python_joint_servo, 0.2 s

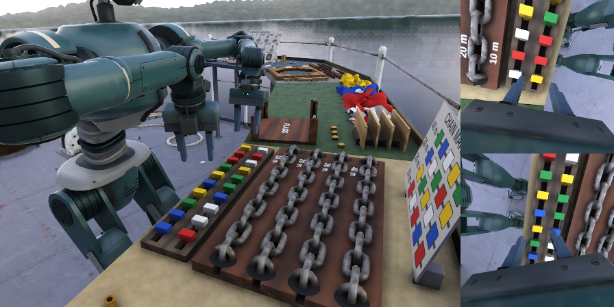R joints 97 38 -91 131 -82 80 -19, 300 -72 114, -4 16 -99, 93 37 2, 50. L joints 90 73 -93 138 -86 78 -26, 302 215 80, -1 -21 -98, -100 1 1, 50. Torso joints 377. Base. Camera 640 -607 399, -39 82 -41, 91 42 -3
right.servo_j([1.685, 0.670, -1.585, 2.295, -1.437, 1.392, -0.328])
right.gripper.move(0.050)
left.servo_j([1.571, 1.282, -1.615, 2.410, -1.506, 1.357, -0.460])
left.gripper.move(0.050)
torso.move(0.377)
base.move(0.000, 0.000, 0.000)

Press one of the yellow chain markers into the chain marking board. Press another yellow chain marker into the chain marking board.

right.servo_j([1.642, 0.697, -1.623, 2.321, -1.518, 1.341, -0.184])
left.servo_j([1.572, 1.282, -1.642, 2.409, -1.525, 1.338, -0.462])
